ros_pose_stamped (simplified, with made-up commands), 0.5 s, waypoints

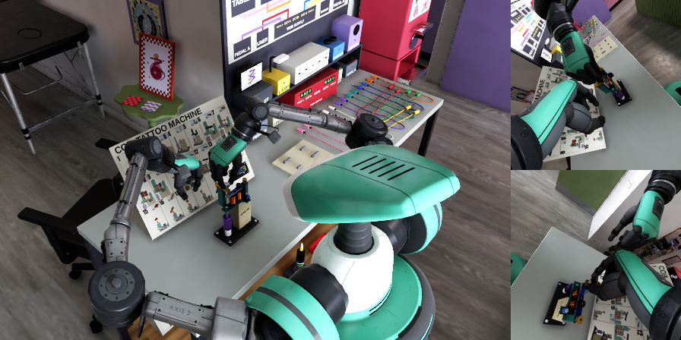R 465 -74 1111, 1 4 -100, 19 98 4, 3, tips 13 34 125, 16 60 126, 6 44 72, -10 41 64, -21 41 57. L 488 36 1141, 0 0 -100, -9 100 0, 12, tips 15 -28 124, 15 -66 126, 7 -43 74, -10 -41 66, -21 -39 59. Base. Camera -223 566 1950, 51 -56 -65, -74 -67 0
right_pose: {position: {x: 0.4646, y: -0.0744, z: 1.1107}, orientation: {x: 0.095, y: 0.995, z: 0.022, w: 0.005}}
right_gripper: {position: 0.0031}
right_thumb: {thumb_x: 0.0132, thumb_y: 0.0338, thumb_z: 0.1247}
right_index: {index_x: 0.0162, index_y: 0.0596, index_z: 0.1262}
right_middle: {middle_x: 0.0065, middle_y: 0.0442, middle_z: 0.0716}
right_ring: {ring_x: -0.0101, ring_y: 0.0409, ring_z: 0.0640}
right_little: {little_x: -0.0209, little_y: 0.0405, little_z: 0.0574}
left_pose: {position: {x: 0.4876, y: 0.0356, z: 1.1409}, orientation: {x: 0.043, y: -0.999, z: 0.000, w: 0.001}}
left_gripper: {position: 0.0121}
left_thumb: {thumb_x: 0.0155, thumb_y: -0.0276, thumb_z: 0.1243}
left_index: {index_x: 0.0152, index_y: -0.0661, index_z: 0.1256}
left_middle: {middle_x: 0.0067, middle_y: -0.0432, middle_z: 0.0740}
left_ring: {ring_x: -0.0101, ring_y: -0.0407, ring_z: 0.0663}
left_little: {little_x: -0.0212, little_y: -0.0392, little_z: 0.0594}
base: {forward: 0.0000, left: 0.0000, turn_left: 0.000}

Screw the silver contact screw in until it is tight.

right_pose: {position: {x: 0.4644, y: -0.0743, z: 1.1109}, orientation: {x: 0.095, y: 0.995, z: 0.022, w: 0.005}}
right_gripper: {position: 0.0105}
right_thumb: {thumb_x: 0.0105, thumb_y: 0.0295, thumb_z: 0.1246}
right_index: {index_x: 0.0203, index_y: 0.0644, index_z: 0.1262}
right_middle: {middle_x: 0.0065, middle_y: 0.0441, middle_z: 0.0707}
right_ring: {ring_x: -0.0102, ring_y: 0.0409, ring_z: 0.0636}
right_little: {little_x: -0.0205, little_y: 0.0406, little_z: 0.0574}
left_pose: {position: {x: 0.4874, y: 0.0356, z: 1.1409}, orientation: {x: 0.043, y: -0.999, z: 0.000, w: 0.001}}
left_gripper: {position: 0.0122}
left_thumb: {thumb_x: 0.0154, thumb_y: -0.0277, thumb_z: 0.1243}
left_index: {index_x: 0.0152, index_y: -0.0658, index_z: 0.1255}
left_middle: {middle_x: 0.0066, middle_y: -0.0433, middle_z: 0.0742}
left_ring: {ring_x: -0.0101, ring_y: -0.0407, ring_z: 0.0665}
left_little: {little_x: -0.0209, little_y: -0.0392, little_z: 0.0594}
base: {forward: 0.0000, left: 0.0001, turn_left: 0.000}
